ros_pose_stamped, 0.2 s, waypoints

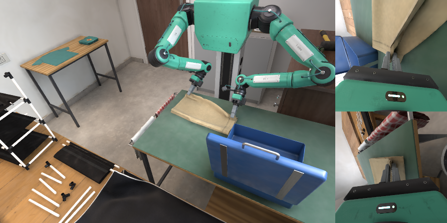R 315 -125 779, 69 -24 -69, -69 6 -72, 7. L 420 211 784, 72 2 -70, -70 4 -72, 8. Base. Camera 1311 428 1610, -60 -46 -65, -52 84 -11
right_pose: {position: {x: 0.3154, y: -0.1253, z: 0.7787}, orientation: {x: -0.594, y: 0.701, z: -0.341, w: 0.200}}
right_gripper: {position: 0.0068}
left_pose: {position: {x: 0.4198, y: 0.2109, z: 0.7837}, orientation: {x: -0.642, y: 0.661, z: -0.265, w: 0.285}}
left_gripper: {position: 0.0079}
base: {forward: 0.0000, left: 0.0000, turn_left: 0.000}

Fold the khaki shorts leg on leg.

right_pose: {position: {x: 0.3169, y: -0.1257, z: 0.7801}, orientation: {x: -0.593, y: 0.701, z: -0.341, w: 0.201}}
right_gripper: {position: 0.0179}
left_pose: {position: {x: 0.4222, y: 0.2113, z: 0.7854}, orientation: {x: -0.642, y: 0.661, z: -0.265, w: 0.285}}
left_gripper: {position: 0.0311}
